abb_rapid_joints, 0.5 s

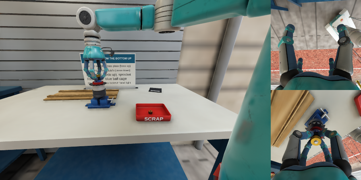R joints 90 51 -79 76 99 -88 -93, 552 -238 141, 0 1 -100, -72 69 1, 22, tips 0 -17 122, 18 0 122, 0 18 122, -18 0 121. L joints 64 51 -42 101 -99 109 -34, 471 249 130, 0 0 -100, 0 -100 0, 126, tips 0 73 123, 73 0 123, 0 -73 123, -73 0 123. Torso joints 430. Base. Head -46 18. Camera 142 -67 216, 66 -68 -32, -72 -70 0
T_ROB_R: MoveAbsJ [90.3,50.9,-78.6,76.4,99.3,-88.3,-92.7], vmax, fine, tool0;
T_ROB_R: g_MoveTo 22.1;
T_ROB_R: Set_thumb [0.0,-17.5,121.8];
T_ROB_R: Set_index [18.0,0.0,121.9];
T_ROB_R: Set_middle [0.0,18.0,122.4];
T_ROB_R: Set_ring [-17.5,0.0,121.4];
T_ROB_L: MoveAbsJ [64.0,51.2,-41.9,100.5,-98.8,109.4,-33.8], vmax, fine, tool0;
T_ROB_L: g_MoveTo 126.1;
T_ROB_L: Set_thumb [0.0,72.7,123.1];
T_ROB_L: Set_index [72.8,0.0,123.1];
T_ROB_L: Set_middle [0.0,-72.8,123.1];
T_ROB_L: Set_ring [-72.8,0.0,123.1];
Set_torso [429.9];
Set_base [0.0,0.0,0.0];
Set_head [-45.7,18.4];

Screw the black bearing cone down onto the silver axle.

T_ROB_R: MoveAbsJ [92.3,51.3,-81.9,76.5,101.4,-86.4,-32.4], vmax, fine, tool0;
T_ROB_R: g_MoveTo 7.6;
T_ROB_R: Set_thumb [0.0,-7.7,117.3];
T_ROB_R: Set_index [3.5,0.0,114.1];
T_ROB_R: Set_middle [0.0,1.8,113.8];
T_ROB_R: Set_ring [-3.5,0.0,114.1];
